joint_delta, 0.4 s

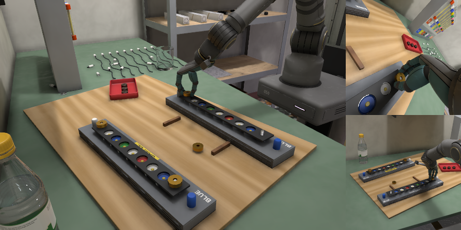R joints -27 26 -26 103 -35 42 90, 529 -44 69, 1 0 -100, 50 -87 0, 21, tips 12 21 105, 18 55 105, 3 55 105. Torso joints 461. Base. Camera 911 654 411, -38 -80 -47, -90 44 -3

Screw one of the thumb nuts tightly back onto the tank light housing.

R497607485342610721658485t502516496i499488497m500493498 B500500500
